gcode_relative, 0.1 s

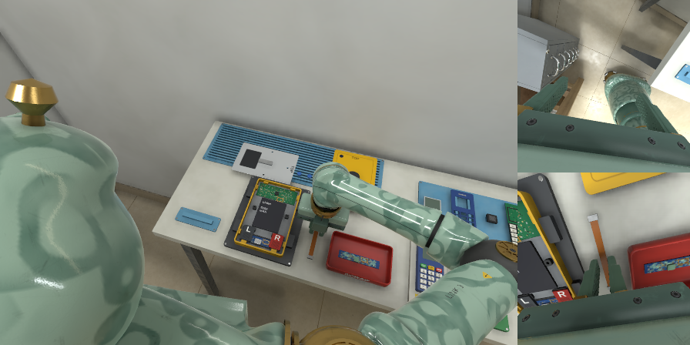R 418 -258 29, -1 0 -100, -17 -98 0, 15. L 388 323 132, 0 0 -100, 0 -100 0, 110. Base. Camera 64 -167 751, 58 9 -81, 14 -99 -1

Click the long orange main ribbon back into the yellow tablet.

G4 P0
